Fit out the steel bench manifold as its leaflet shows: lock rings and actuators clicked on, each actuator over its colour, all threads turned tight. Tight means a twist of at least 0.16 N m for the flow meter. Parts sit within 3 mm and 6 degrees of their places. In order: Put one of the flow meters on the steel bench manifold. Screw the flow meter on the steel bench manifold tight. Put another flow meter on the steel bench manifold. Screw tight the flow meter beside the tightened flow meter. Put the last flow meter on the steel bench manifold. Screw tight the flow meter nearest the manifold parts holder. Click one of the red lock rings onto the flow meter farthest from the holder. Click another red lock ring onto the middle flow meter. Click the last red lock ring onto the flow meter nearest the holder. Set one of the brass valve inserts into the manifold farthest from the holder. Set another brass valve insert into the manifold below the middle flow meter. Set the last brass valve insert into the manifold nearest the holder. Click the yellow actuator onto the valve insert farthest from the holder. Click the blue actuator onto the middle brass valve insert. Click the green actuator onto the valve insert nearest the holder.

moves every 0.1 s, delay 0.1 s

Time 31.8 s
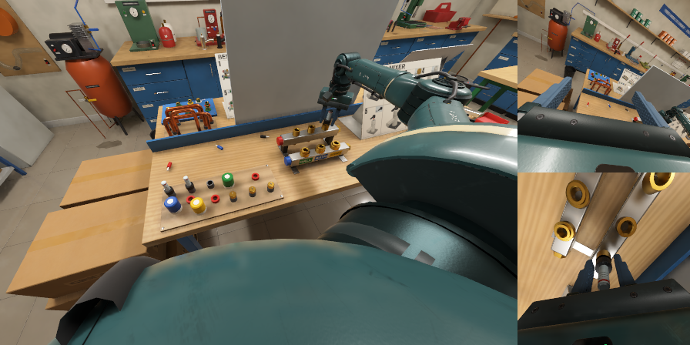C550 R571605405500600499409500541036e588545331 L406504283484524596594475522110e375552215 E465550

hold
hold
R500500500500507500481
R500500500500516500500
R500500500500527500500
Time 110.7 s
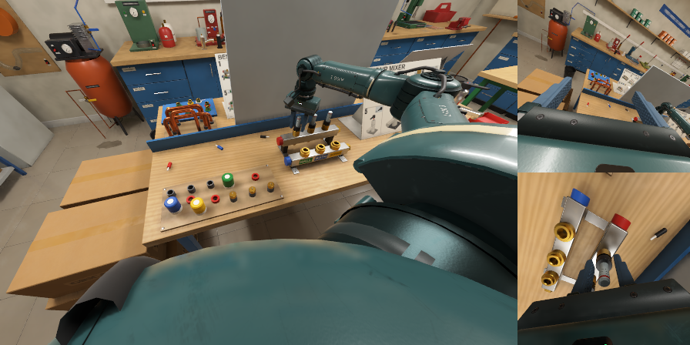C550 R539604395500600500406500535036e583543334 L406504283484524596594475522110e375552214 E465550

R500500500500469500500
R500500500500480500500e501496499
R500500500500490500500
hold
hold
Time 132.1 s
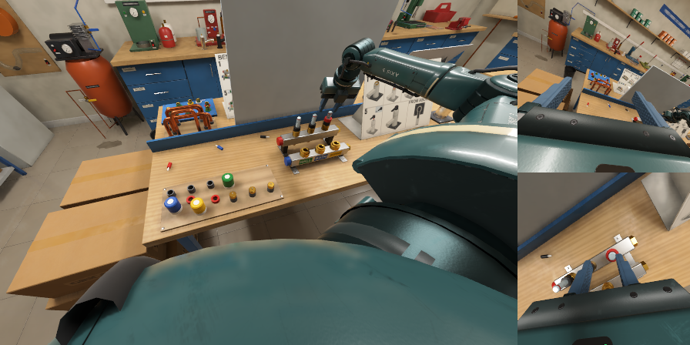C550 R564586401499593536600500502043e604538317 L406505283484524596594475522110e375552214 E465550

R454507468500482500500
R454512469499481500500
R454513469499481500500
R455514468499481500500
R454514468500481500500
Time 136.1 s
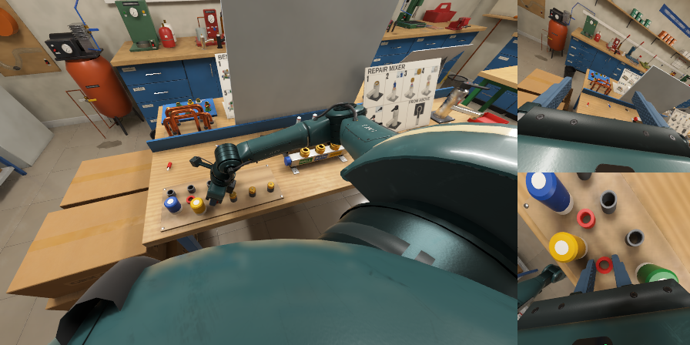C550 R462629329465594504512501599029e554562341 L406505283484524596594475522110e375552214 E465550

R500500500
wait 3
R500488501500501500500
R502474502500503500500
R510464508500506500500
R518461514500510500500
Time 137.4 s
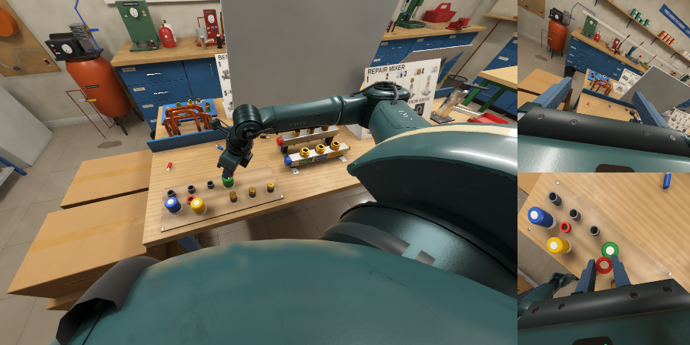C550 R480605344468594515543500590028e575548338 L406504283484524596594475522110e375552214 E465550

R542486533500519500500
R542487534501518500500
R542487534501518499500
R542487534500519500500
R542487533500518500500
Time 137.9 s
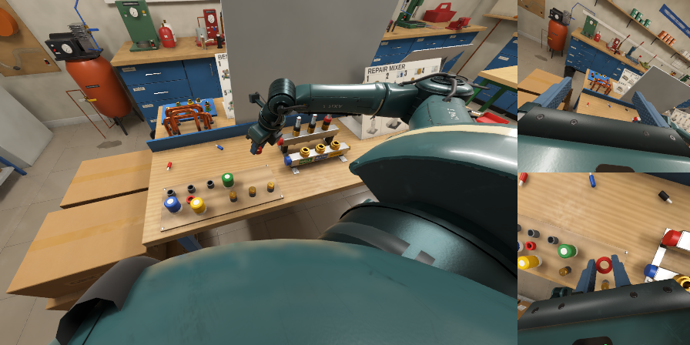C550 R504597362476594526572500569028e592543329 L406504283484524596594475522110e375552214 E465550

R542487533500518500500
R543487534500519499500
R543486533500518499500
R543486533501518500500
R543486533501519500500
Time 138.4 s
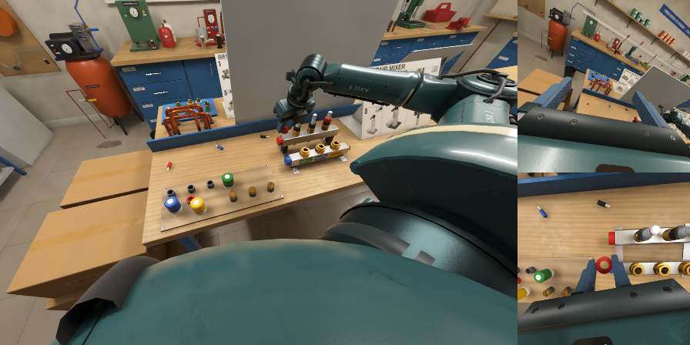C550 R527590380486594532591500540028e600539322 L406504283484524596594475522110e375552214 E465550

R542487532500518499500
R540488531500516500500
R539491529501515500500
R533495525501510499500
R526500520500506499500
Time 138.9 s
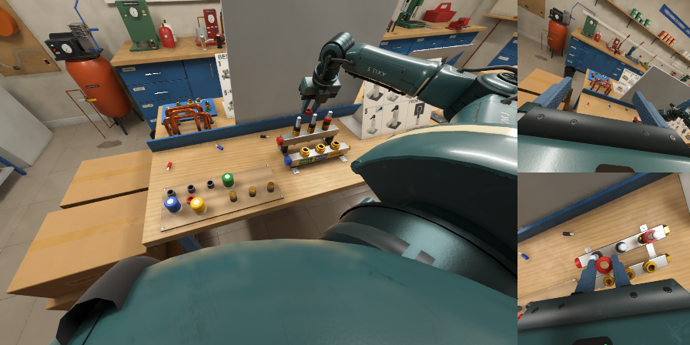C550 R549584397496593535599500510028e601539321 L406504283484524596594475522110e375552214 E465550

R515507512
R506511505501501500500
R501508501
R500503500
hold
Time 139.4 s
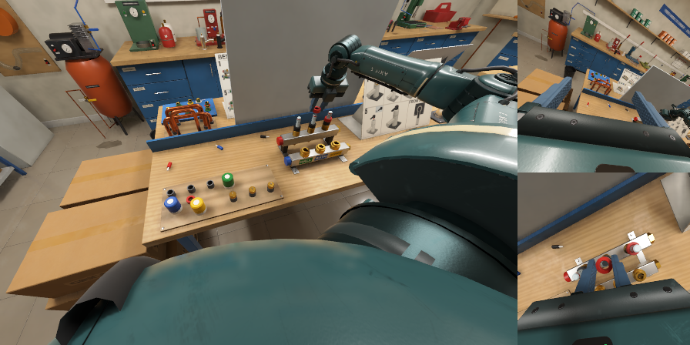C550 R555587402498593536600499507028e601539321 L406504283484524596594475522110e375552214 E465550

hold
hold
R500504499499500500500
R499507499498500501500
R499510500
R500512500
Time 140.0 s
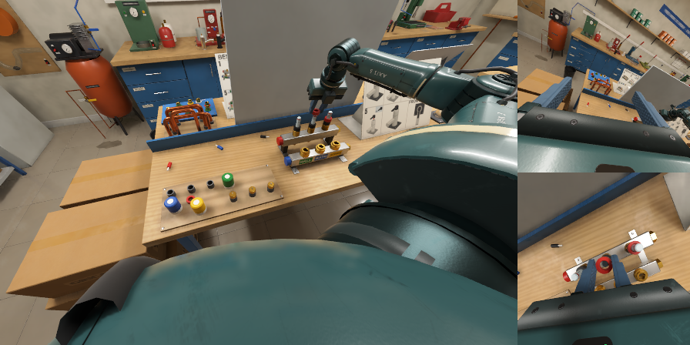C550 R555590401497594534600500507028e600539321 L406504283484524596594475522110e375552214 E465550

R500515500
R500518500
R500518500
R500516500
R500513500
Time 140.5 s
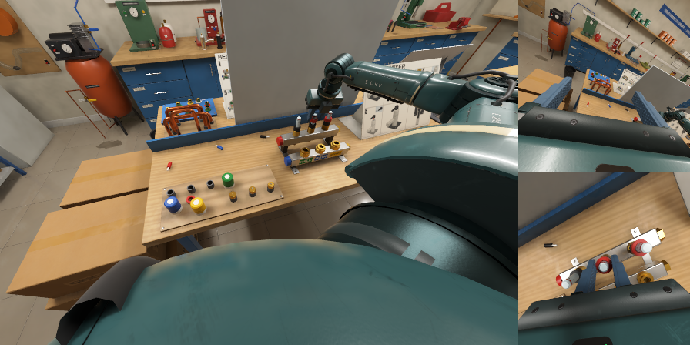C550 R555599401497594534600500507028e600541321 L406504283484524596594475522110e375552214 E465550

R500511500
R500512499
R500514500
hold
hold
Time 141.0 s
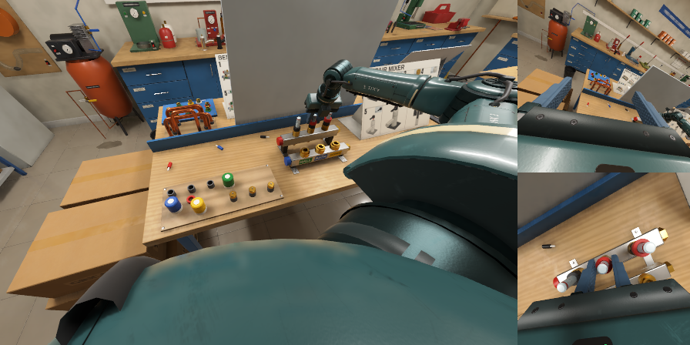C550 R555601402497593536600501506028e600541322 L406504283484524596594475522110e375552215 E465550

hold
R499507500
R499503499
R499501500
R499499500
R499498500
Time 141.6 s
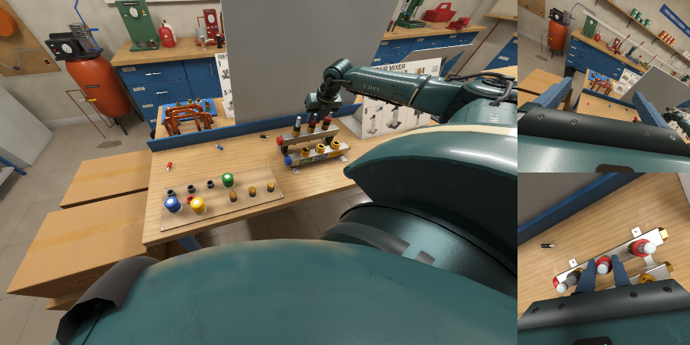C550 R555600402498594534600500507028e600541321 L406504283484524596594475522110e375552214 E465550

hold
hold
R499498500500500500510
hold
R500500499
hold
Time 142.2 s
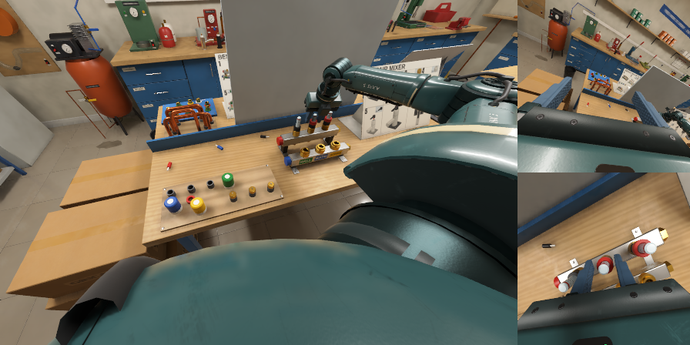C550 R555600402497594534600500507038e600541321 L406504283484524596594475522110e375552214 E465550

hold
hold
R500488499
R497474498
R487467491499500500500e499494502
R475468483497501500500e496495506
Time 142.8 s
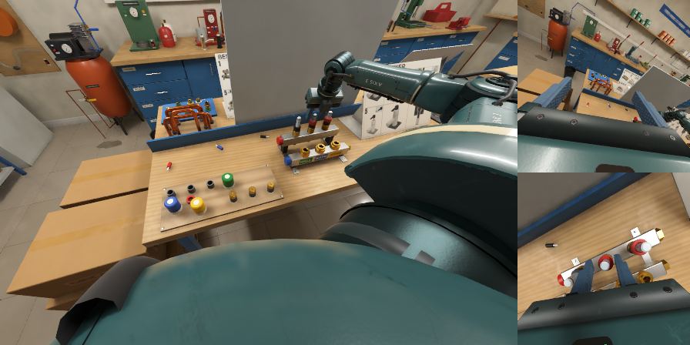C550 R554593401498594534600500506038e600539321 L406504283484524596594475522110e375552214 E465550

R463480476496501500500e490498511
R457496472495501499500e487500514
R455506471495502499500
R454510470495502500500
R454512469495501500500
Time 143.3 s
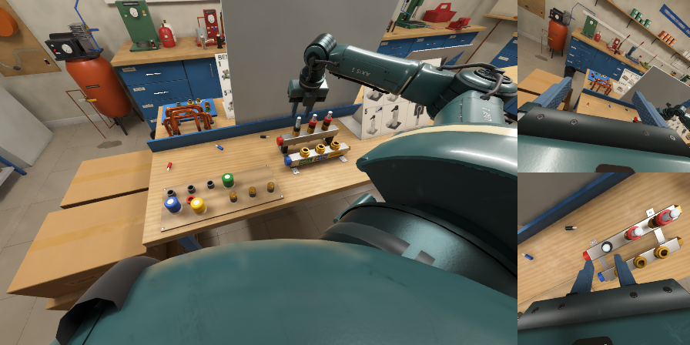C550 R532587387499596527600500504038e593540328 L406505283484524596594475522110e375553214 E465550

R454513470495501500500
R454513470495501500500
R454512470494501500500
R454512470494501500500e466506517
R454512470495502500500e466506515
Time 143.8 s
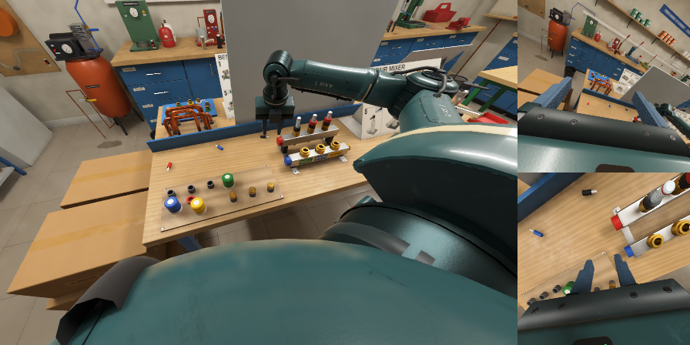C550 R507594370500598518600500502038e577544338 L406505283484524596594475522110e375553214 E465550

R454511470496502500500e461507514
R455512470495501500500e460507512
R455512470495501501500
R454511470495501501500
R454511469495501500500
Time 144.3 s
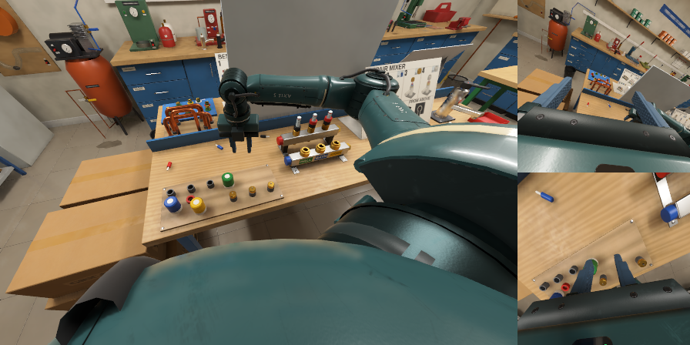C550 R482600353501600509600500499038e554547344 L406504283484524596594475522110e375552215 E465550

R454512470495501500500
R454512470495501501500
R454512470495501501500
R457512471496501500500
R460513473497501500500
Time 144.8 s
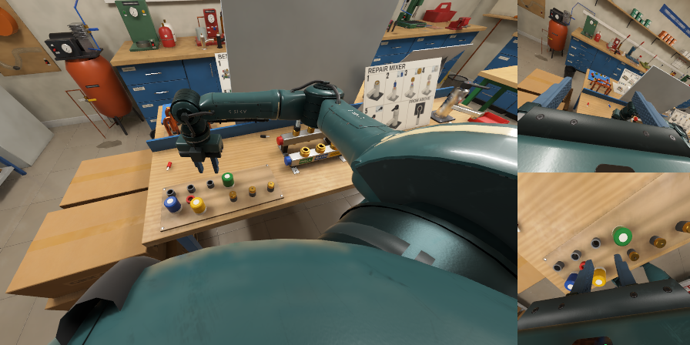C550 R456606337501600500600499497038e529553342 L406504283484524596594475522110e375552215 E465550

R467515479498501501500
R475517485
R487517492499500501500
R496515497
R500509500500500500500
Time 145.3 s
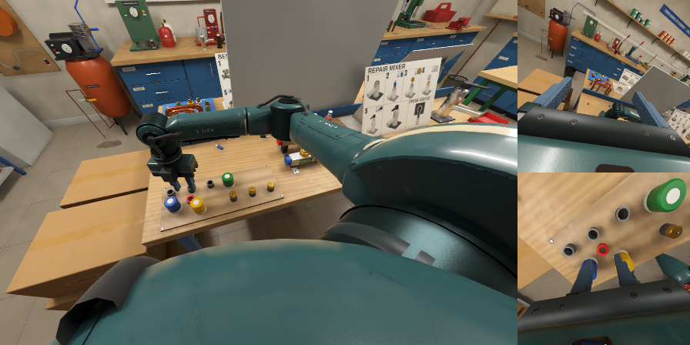C550 R443615328501600497600499496038e518558338 L406504283484524596594475522110e375552215 E465550

hold
hold
hold
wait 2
R499505501
R499511501
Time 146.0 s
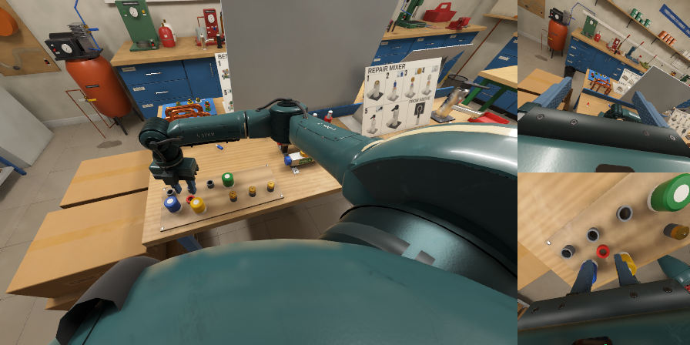C550 R443617328501600497600499496038e518559337 L406504283484524596594475522110e375552215 E465550

R499518500
R500521500
R500521500
R500517500
R500511500500501501500
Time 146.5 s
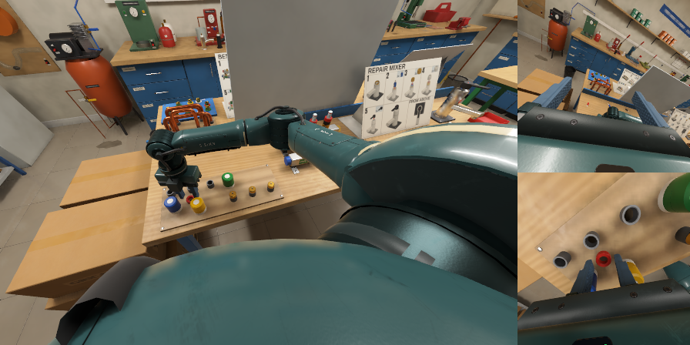C550 R443627328501600497600499496038e517563336 L406504283484524596594475522110e375552215 E465550

R500507500
hold
R500501500
R500500500500500500462
hold
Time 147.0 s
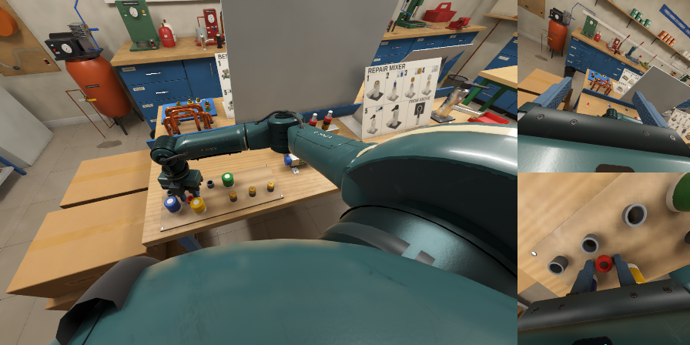C550 R443629328500600497600500495038e518564335 L406504283484524596594475522110e375552215 E465550

hold
hold
hold
hold
R501488501
R505476503500499500500
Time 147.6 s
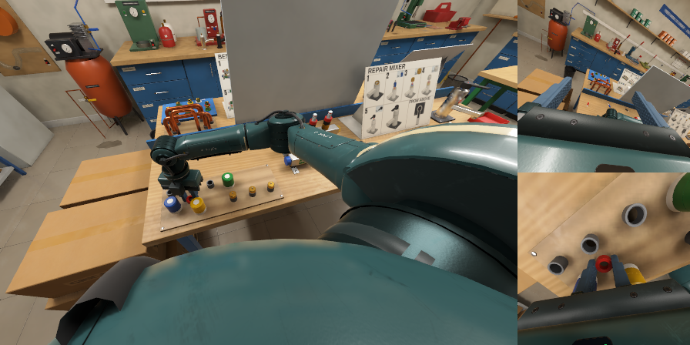C550 R443629328500600496600500495027e518563336 L406504283484524596594475522110e375552215 E465550

R515469511
R526469518500498500500
R535472524500497500500
R539477528500497499500
R541481529500497499500
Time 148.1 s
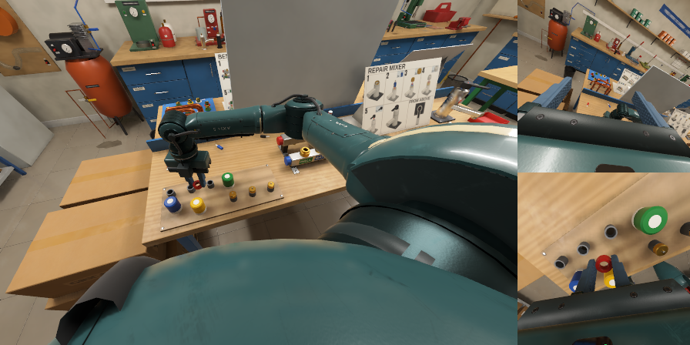C550 R455613337500600497600500498027e533555342 L406504283484524596594475522110e375552215 E465550

R542484529500497500500
R543485529499497500500
R543485530499496499500
R542484530500496499500
R542484530500497499500e534486497
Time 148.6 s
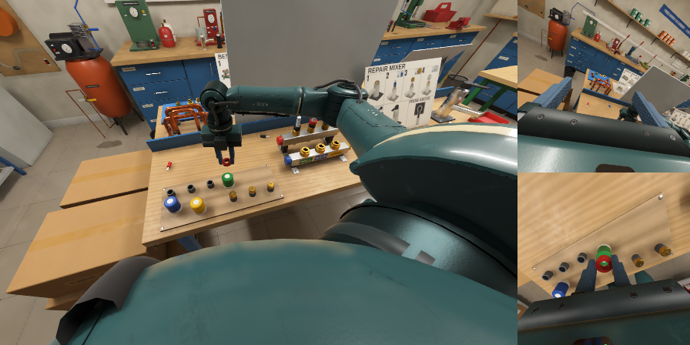C550 R479604353500600496600500505027e555550343 L406504283484524596594475522110e375552215 E465550

R542484530500497500500
R542485530500497500500
R542485529500497500500
R542484530500497499500
R542485529500497499500
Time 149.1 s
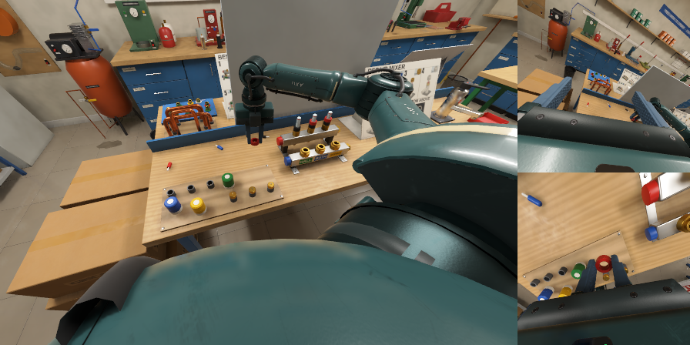C550 R502596370500600496599500511027e571544340 L406505283484524596594475522110e375552214 E465550

R542485529500497500500
R542484530501497500500
R542485530501497499500
R541486528500497499500
R538488526500497500500
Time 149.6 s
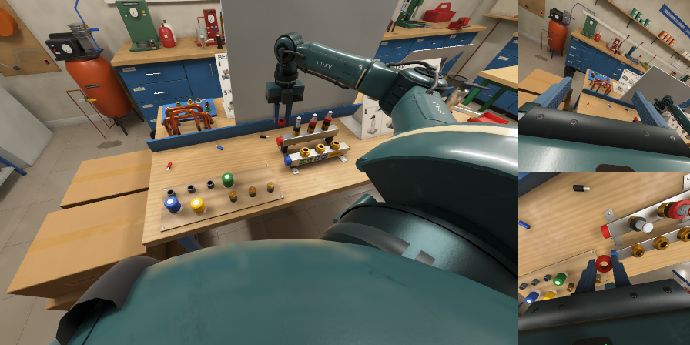C550 R525587386501600496599500517027e580541337 L406504283484524596594475522110e375552214 E465550

R532493523
R525500518
R515507511
R506511505
R501508501
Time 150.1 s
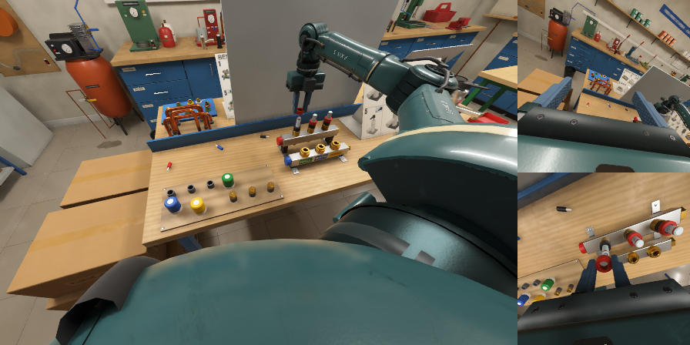C550 R539587395501600496598500519027e581541336 L406504283484524596594475522110e375552214 E465550

R500503500
hold
R500500500500499500500
hold
hold
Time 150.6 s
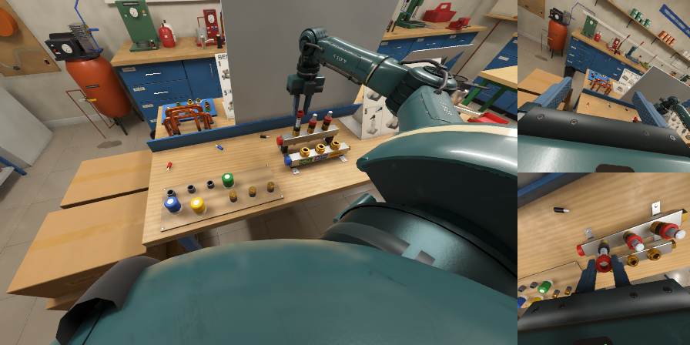C550 R539588396501600496598500520027e581541336 L406504283484524596594475522110e375552214 E465550

R500503500
R500506500
R500509500
R500512500
R500515500
